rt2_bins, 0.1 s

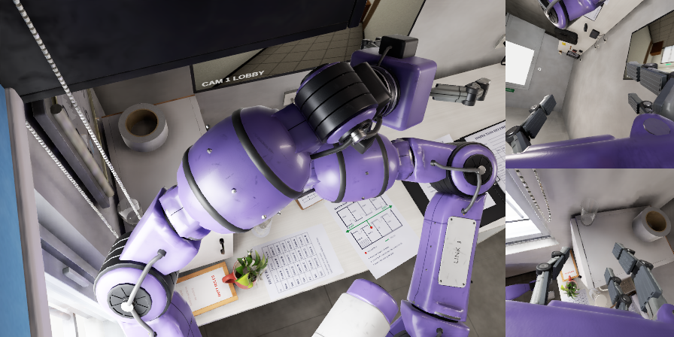R 505 110 531, 29 55 -79, 90 -44 3, 77. L 447 -250 903, 28 -85 -45, 78 48 -41, 128. Camera 152 141 1409, 40 -17 -90, -31 -95 4

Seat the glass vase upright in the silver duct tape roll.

0 134 143 130 130 129 142 108 128 128 128 128 128 128 0
